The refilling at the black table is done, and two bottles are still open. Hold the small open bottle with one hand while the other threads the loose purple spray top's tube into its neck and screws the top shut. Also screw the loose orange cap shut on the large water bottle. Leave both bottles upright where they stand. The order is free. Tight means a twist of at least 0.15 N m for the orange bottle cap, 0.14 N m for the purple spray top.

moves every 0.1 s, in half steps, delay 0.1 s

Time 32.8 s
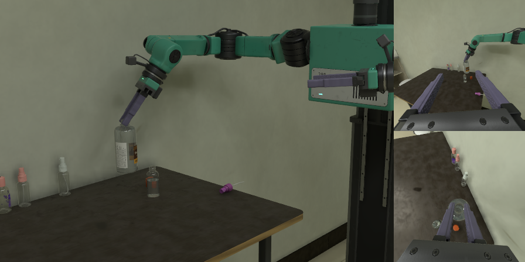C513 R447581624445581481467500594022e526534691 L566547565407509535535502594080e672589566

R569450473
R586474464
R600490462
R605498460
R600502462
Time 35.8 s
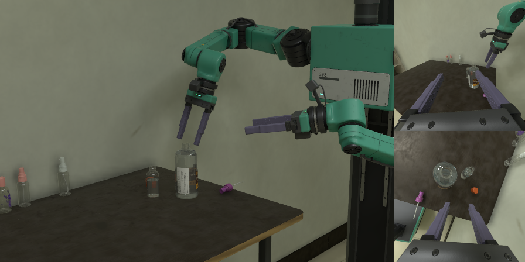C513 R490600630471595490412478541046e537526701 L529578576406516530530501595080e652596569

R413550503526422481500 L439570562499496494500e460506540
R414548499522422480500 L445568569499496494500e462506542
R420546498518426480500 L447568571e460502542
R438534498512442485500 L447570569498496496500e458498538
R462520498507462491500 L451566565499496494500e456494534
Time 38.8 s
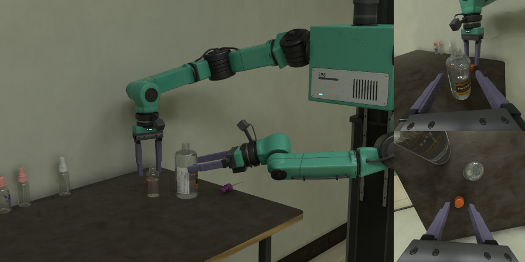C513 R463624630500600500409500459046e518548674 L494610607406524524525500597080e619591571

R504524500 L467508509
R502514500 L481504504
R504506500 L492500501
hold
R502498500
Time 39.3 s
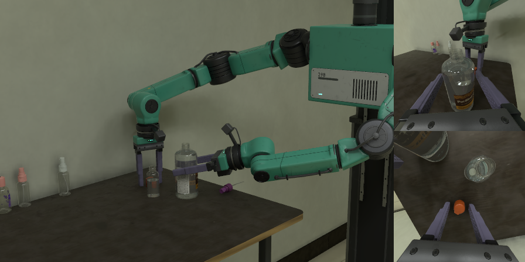C513 R464631630500600500409500459046e518551673 L485612609406524524525500597080e608584569

R502498500500500500492 L504498502500500500492
hold
R502496500500500500492 L504496500500500500492
hold
R502498500500500502492 L502498500500500500492
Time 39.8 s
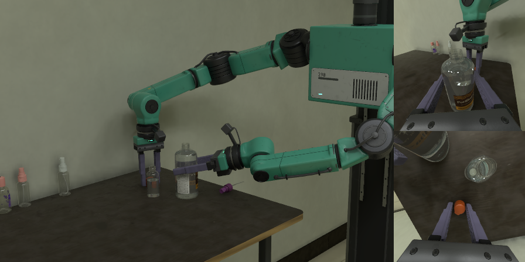C513 R463631630500600500409500459032e518551673 L485612609406524524525500597066e608584569

L502498500
R502498500500500500492 L502498500500500500492
hold
L502498500500500500492
hold
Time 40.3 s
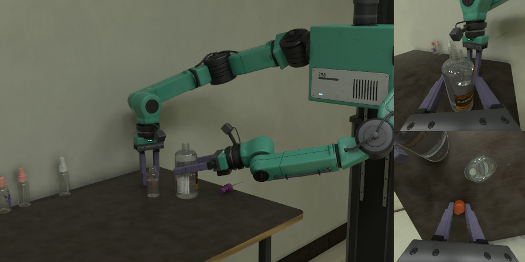C513 R463631630500600500409500459026e518551673 L485612609406524525525500597060e608584569

hold
R502486498
R504468498500496500500
R508446497500482500500
R515430491500464500500
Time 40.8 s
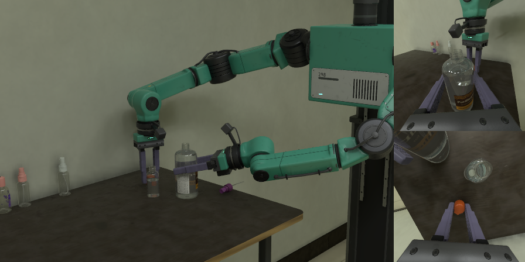C513 R464628630500600500409500458026e518550674 L485612609406524525525500597060e608584569

R526416483500438500500
R533408475500414498500
R535406471502404498500
R537406472502402498500
R539408472500402498500
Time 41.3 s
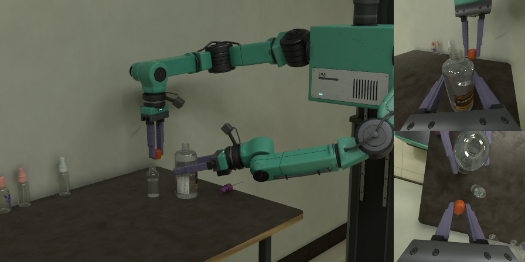C513 R470606625499600500452500412026e519543678 L485612609406524525525500597060e607583569

R543416468500404498500
R552436459500404500500
R561458452500404500500
R563482450500414500500
R557500455500430500500
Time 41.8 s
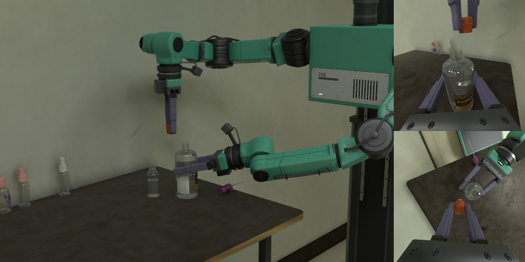C513 R483587615500600500541500409026e518540676 L485612609406524525525500597060e607583569

R539514472500454498500
R522520486500478498500
R509518495
R504512498
R502506500
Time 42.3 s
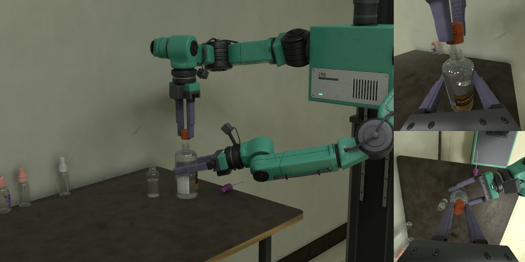C513 R491590608500600500572500430026e517541674 L485612609406524525525500597060e608584569

hold
hold
hold
R500502500
R498508500
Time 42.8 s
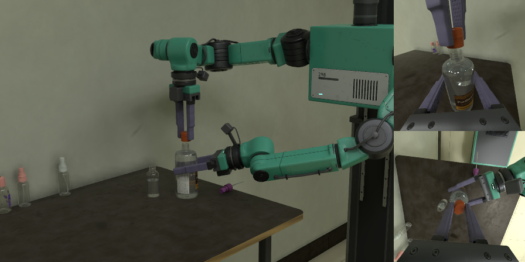C513 R491591608500600500571500430026e517542674 L485612609406524525525500597060e608584569

R500508500
R502504500500502502500
R502504500500518502500
R502506500500538500500
R502506500500560500500
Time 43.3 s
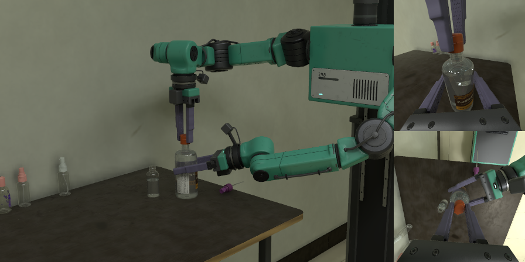C513 R491593608500600500567500426026e517542674 L485612609406524525525500597060e607583569

R502504500500578500500e500494502
R502502500500586500500
R502498502500580500500
R502498502500550500500
hold
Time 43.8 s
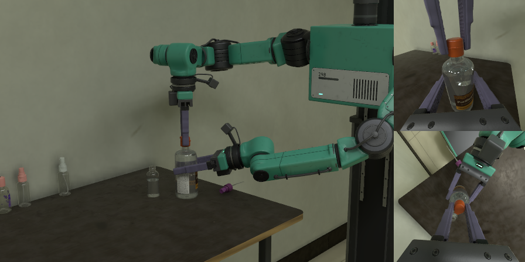C513 R491594608500600500505500400026e517542674 L485612609406524525525500597060e607583569

hold
hold
R502502500
R502504500500504500500
R502502500500524500500
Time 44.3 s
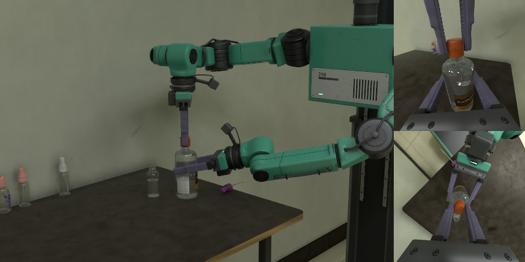C513 R491595608500600500497500400026e517542674 L485612609406524525525500597060e607583569

R502502500500548500500
R502502500500576500500
R502502502500598502500
R502502502500608502500
R502502502500610500500
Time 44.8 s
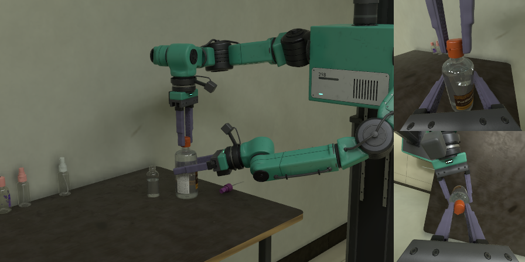C513 R491595608500600500437500422026e517542674 L485612609406524525525500597060e607583569

R502502500500612500500
R502502500500612502500
R502502502500612502500
R502502502500612500500
R502502500500612500500
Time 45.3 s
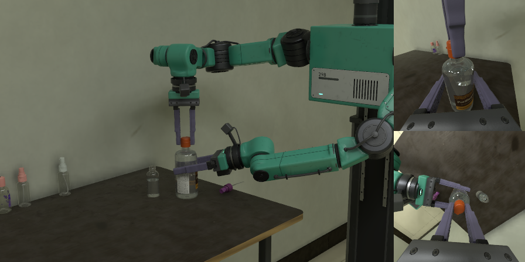C513 R491595608500600500401501515026e517543675 L485612609406524525525500597060e607583569

R502502500502610502500
R502502500502610502500
R502502500500612500500
R502502500500612500500
R502502500502612500500
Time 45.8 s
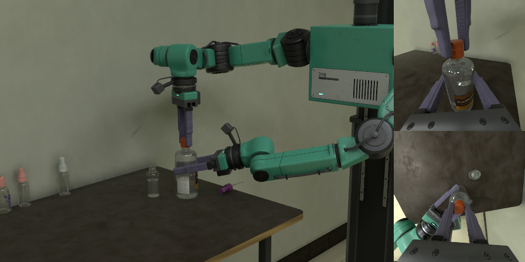C513 R491595608501600499463501593026e517543674 L485612609406524525525500597060e607583569

R502502500502612500500
R502502500500610500500
R502502500500610500500e498494498
R502502500502612500500
R502502500502612500500
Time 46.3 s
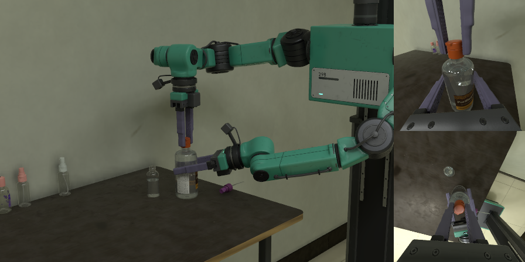C513 R491595608500600499562500578026e517543674 L485612609406524525525500597060e607583569

R502502500500612500500
R502502500500612500500
R500502500500606500500
R500502500500586500500
R502502500500564500500
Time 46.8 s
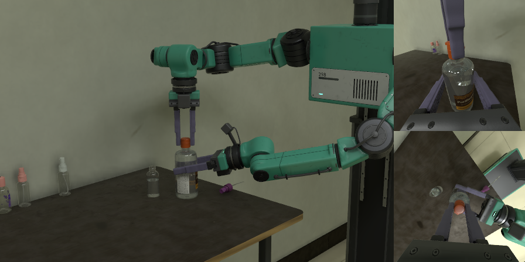C513 R491595608500600500599500489026e517544674 L485612609406524525525500597060e607583569

R502502500500536500500
hold
hold
R502502500500500500515
hold
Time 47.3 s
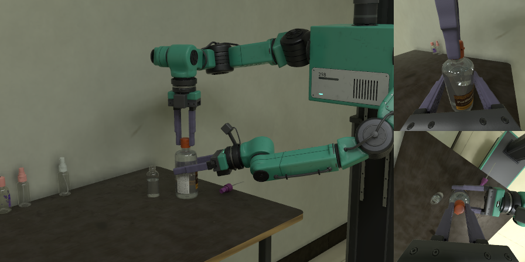C513 R491595608500600500595500468026e517544674 L485612609406524525525500597060e607583569

hold
hold
R502498500500496500500
R502498500500478500500
R502498500500454500500
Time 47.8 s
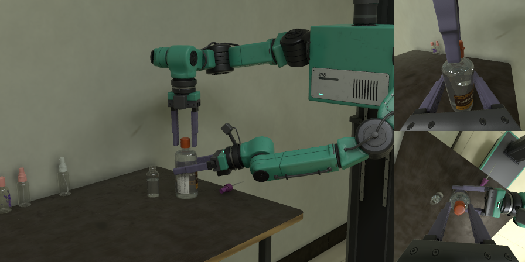C513 R491596608500600500596500471041e517544674 L485612609406524525525500597060e607583569

R504496498500426500500
R504496498500404500500
R504498500500394500500
R502498502500392500500
R502498500500392502500
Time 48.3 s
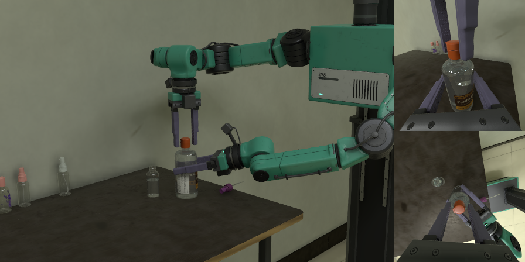C513 R491596608500600500587500549041e517544674 L485612609406524525525500597060e607583569

R502498500500392502500
R504498500500392500500
R504498500500392500500
R502498500500390500500
R502498502500390500500
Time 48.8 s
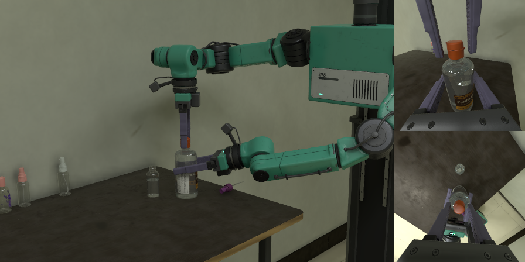C513 R491596608500600500503500600041e517544674 L485612609406524525525500597060e607583569

R502498502500392500500
R502498500500392500500
R502498500500392500500
R502498500500392500500
R502498500500392500500
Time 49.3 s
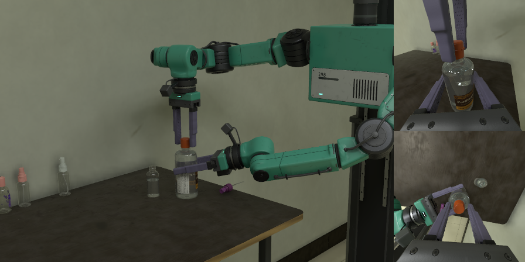C513 R491596608500600500416500554041e517543674 L485612609406524525525500597060e607583569

R502498500500392500500
R502498500500392500500
R500498500500392500500
R500498500500390500500
R502498500500390500500e498494498
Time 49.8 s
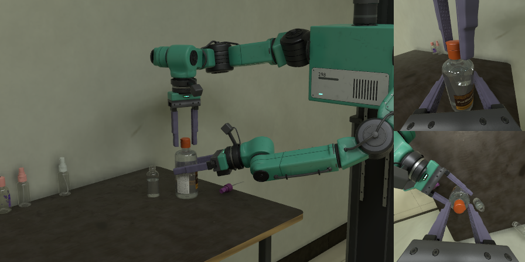C513 R490596608500600500410500456041e517543674 L485612609406524525525500597060e607583569

R502498498500392500500
R502498500500392500500
R502498500500392500500
R502498500500392500500
R502498498500392500500
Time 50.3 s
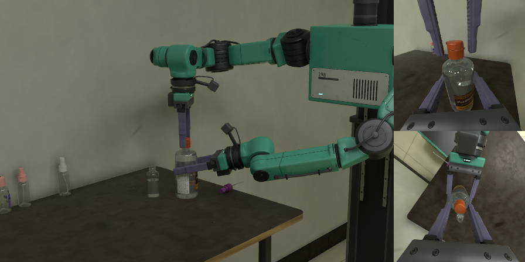C513 R490596608500600500491500400041e517542675 L485612609406524525525500597060e608583569

R502498498500396500500
R502498500500416500500
R504498500500440500492
R504498500500468502500
hold
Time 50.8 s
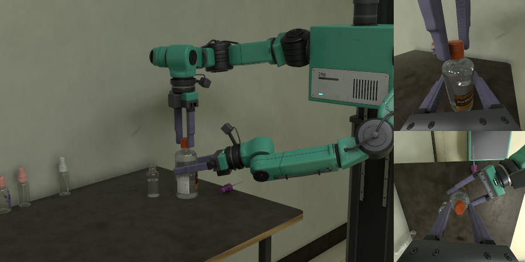C513 R491595608500600500563499422041e517542674 L485612609406524525525500597060e608583569

R502498500502498500492
hold
R502498500500500500492
hold
R502498500500502500492
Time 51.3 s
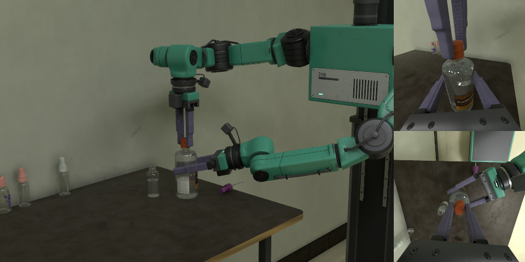C513 R491595608500600500565500424027e517542674 L485612609406524525525500597060e607583569

R502498500500506500500
R502498500500524500500
R502500500500548500500
R500500500500578500500
R500500500500602500500
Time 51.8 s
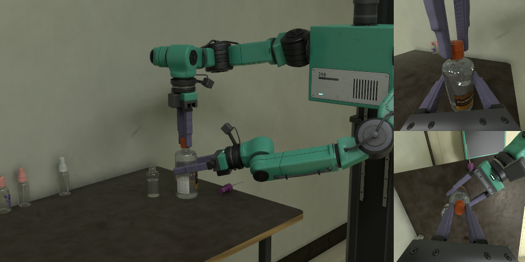C513 R491596608500600500542500409026e517542674 L485612609406524525525500597060e607583569

R502500502500612502500
R502500502500612502500 L504498500
R502500502500612500500
R500500502500614500500e500494502
R502500500500614502500
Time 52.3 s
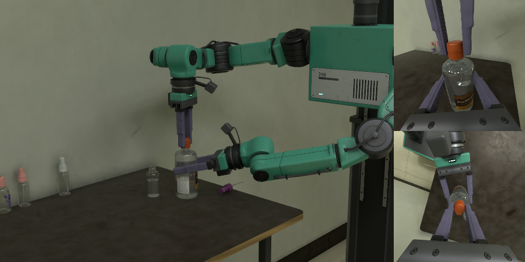C513 R491596608501600500443500418026e517543674 L485612609406524525525500597060e608584569

R502500502500614502500
R502500502500614500500
R502500502500614500500
R502500500502614500500
R502500500502612500500
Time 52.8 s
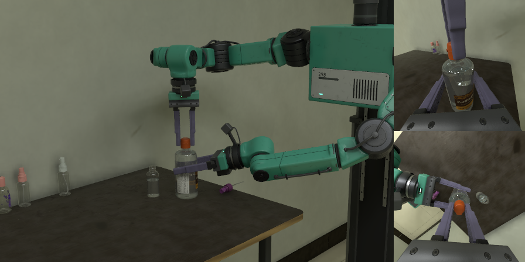C513 R491596608501600500401501512026e517543675 L485612609406524525525500597060e608583569

R502500502500612502500
R502500502500614502500
R502500500500614500500
R502500500502612500500
R502500500502610500500
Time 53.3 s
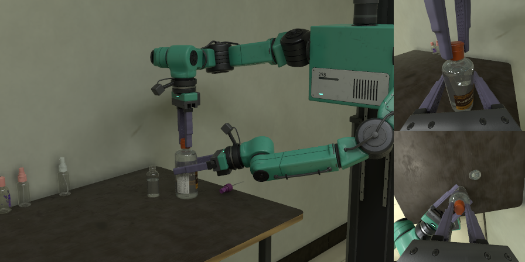C513 R491596608500600499462501593026e517543675 L485612609406524525525500597060e607583569

R502500500500608500500
R502500500500594500500
R502500500500578500500
R502500500502570500500
R502500500502566500500
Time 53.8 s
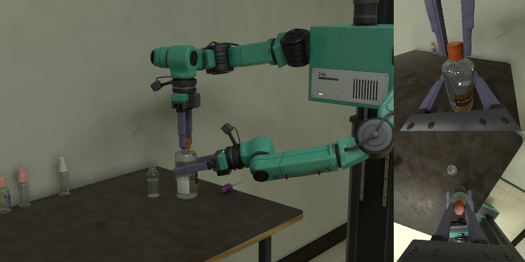C513 R491596608500600500547500588027e517544675 L485612609406524525526500597060e607583569

R502500500500554500500
R502500500500538500500
R502500498500520500500
R502500498500508502500
hold
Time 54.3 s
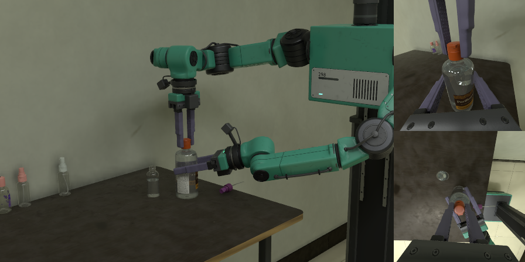C513 R491596608500600500575499567026e517544674 L485612609406524525526500597060e607583568

hold
L500498500500498500520
hold
hold
hold
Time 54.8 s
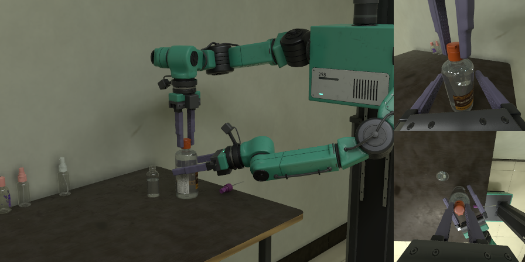C513 R491596608500600500576500566026e517544674 L485612610406524525526500597080e607583569

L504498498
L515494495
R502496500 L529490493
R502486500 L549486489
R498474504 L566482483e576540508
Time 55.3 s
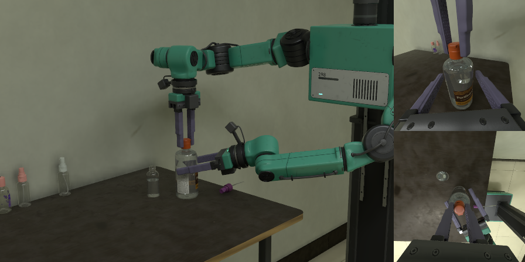C513 R491596608500600500576500566026e517544674 L489611608406525525525500597080e612587571

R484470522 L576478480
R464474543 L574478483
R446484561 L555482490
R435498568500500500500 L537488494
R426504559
